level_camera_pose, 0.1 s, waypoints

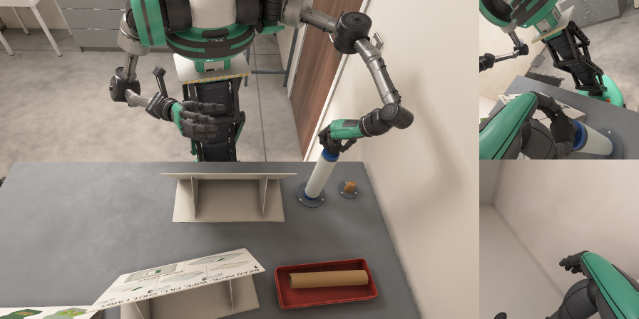R -39 498 513, 99 -11 -11, -14 -39 -91, 96, tips 15 -12 123, 21 106 124, 4 106 125, -13 107 122, -28 104 102. L 327 671 568, 0 100 -1, 85 -1 -52, 37, tips 17 -21 124, 24 -73 125, 6 -73 125, -10 -42 56, -22 -42 51. Base. Camera 987, 3 80 60, 100 -4 0
R490624378599489489486461409096t500500500i500500500m500500500r500500500l500500500 L582668392500600499585499448037t500500500i500500500m500500500r500500500l500500500 B500500500

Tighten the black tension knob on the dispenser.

R491625378599489489486461409096 L582667392501600500532500405023t503456482i497524493m499523491
